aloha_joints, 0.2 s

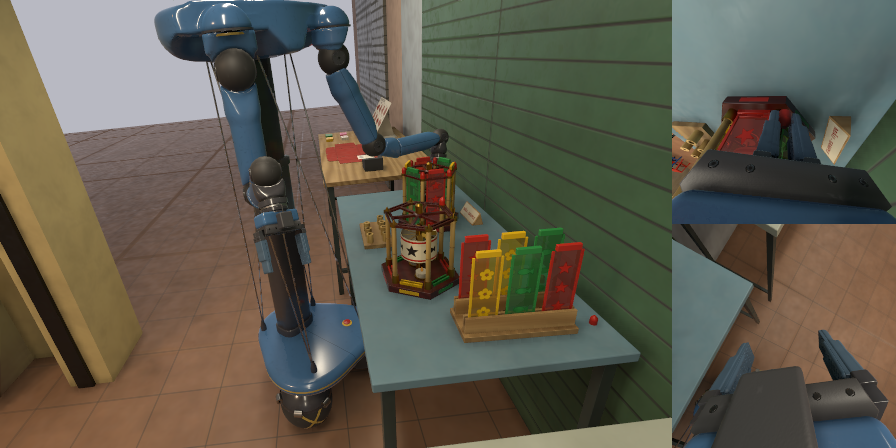R joints 31 -6 129 0 -92 -24, 424 -426 1008, 44 -27 -85, -18 -96 22, 94. L joints 61 17 75 15 -106 -120, 330 545 850, 11 -33 -94, 89 46 -6, 16. Torso joints 755. Base. Camera 1017 -905 1447, -60 68 -42, 77 63 -9
[1.059, 0.298, 1.316, 0.268, -1.848, -2.095, 0.17, 0.550, -0.099, 2.250, -0.001, -1.602, -0.424, 1.00, 0.755, 0.000, 0.000, 0.000]

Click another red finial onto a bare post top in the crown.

[0.980, 0.407, 1.210, 0.282, -1.853, -2.037, 0.00, 0.549, -0.098, 2.249, -0.001, -1.602, -0.424, 1.00, 0.755, 0.000, 0.000, 0.000]
